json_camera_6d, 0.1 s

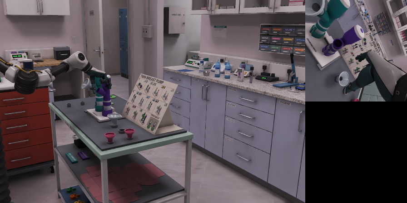R -294 -70 1758, 29 95 11, 64 -28 72, 95, tips 15 -8 124, 24 102 126, 6 102 125, -10 40 66, -21 39 60. Base. Camera 613, 0 -97 -26
{"arm": {"position": [-0.294, -0.070, 1.758], "rotation": [-0.711, 0.140, 0.689, 0.640, -0.276, 0.717], "gripper": 0.095, "thumb": [0.015, -0.008, 0.124], "index": [0.024, 0.102, 0.126], "middle": [0.006, 0.102, 0.125], "ring": [-0.010, 0.040, 0.066], "little": [-0.021, 0.039, 0.060]}, "base": [0.000, 0.000, 0.000]}

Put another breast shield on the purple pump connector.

{"arm": {"position": [-0.256, -0.037, 1.748], "rotation": [-0.647, 0.016, 0.763, 0.738, -0.241, 0.631], "gripper": 0.094, "thumb": [0.015, -0.008, 0.124], "index": [0.024, 0.102, 0.125], "middle": [0.006, 0.102, 0.125], "ring": [-0.010, 0.040, 0.066], "little": [-0.021, 0.039, 0.059]}, "base": [0.000, 0.000, 0.000]}
